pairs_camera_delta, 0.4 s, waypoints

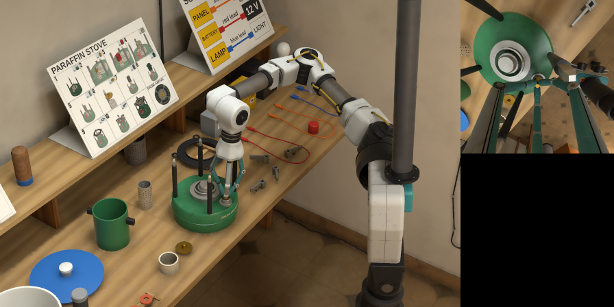R -14 123 2221, -8 83 56, 87 33 -37, 4, tips 0 -7 199, 8 5 199, -7 4 199. Base. Camera 1534, 2 -80 -59

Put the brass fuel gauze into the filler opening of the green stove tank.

position x=+0 y=+1 z=+1 rotation rx=+0.0 ry=+0.0 rz=+0.1 grip=+4 thumb thumb_x=+0 thumb_y=-2 thumb_z=+0 index index_x=+1 index_y=+1 index_z=+0 middle middle_x=-1 middle_y=+1 middle_z=+0 | base forward=+0 left=+0 turn_left=+0.0
